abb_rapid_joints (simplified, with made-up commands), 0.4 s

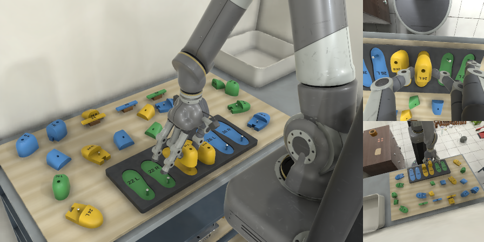R joints 8 16 14 138 -17 30 -84, 413 33 103, 1 0 -100, 0 100 0, 37, tips 0 -32 175, 30 108 170, 0 28 178, -30 94 176. Torso joints 769. Base. Camera -168 576 781, 60 -54 -59, -64 -76 3
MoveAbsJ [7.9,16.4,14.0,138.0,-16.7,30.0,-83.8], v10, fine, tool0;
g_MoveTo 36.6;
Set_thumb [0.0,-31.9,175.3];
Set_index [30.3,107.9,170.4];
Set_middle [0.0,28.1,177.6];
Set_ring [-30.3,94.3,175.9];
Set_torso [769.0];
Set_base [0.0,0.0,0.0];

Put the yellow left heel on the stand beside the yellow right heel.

MoveAbsJ [7.9,16.6,14.0,138.4,-16.6,29.6,-83.6], v20, fine, tool0;
g_MoveTo 21.7;
Set_thumb [0.0,-7.6,166.7];
Set_index [30.3,108.4,169.6];
Set_middle [0.0,-7.8,162.7];
Set_ring [-30.3,94.5,175.8];
Set_base [-0.2,0.0,0.0];
